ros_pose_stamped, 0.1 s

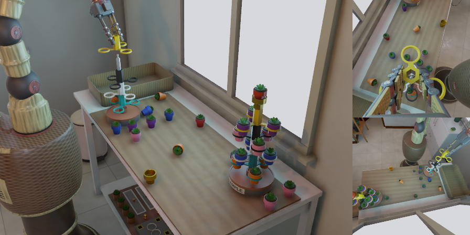R 500 -53 435, -3 -50 -87, -100 5 1, 29. Base. Camera -667 -1322 992, 68 53 -50, 61 -79 -2
pose: {position: {x: 0.5001, y: -0.0535, z: 0.4350}, orientation: {x: 0.665, y: -0.701, z: 0.176, w: 0.190}}
gripper: {position: 0.0293}
base: {forward: 0.0000, left: 0.0000, turn_left: 0.000}

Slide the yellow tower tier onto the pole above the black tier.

pose: {position: {x: 0.4995, y: -0.0535, z: 0.4236}, orientation: {x: 0.666, y: -0.701, z: 0.172, w: 0.188}}
gripper: {position: 0.0236}
base: {forward: 0.0001, left: 0.0001, turn_left: 0.000}
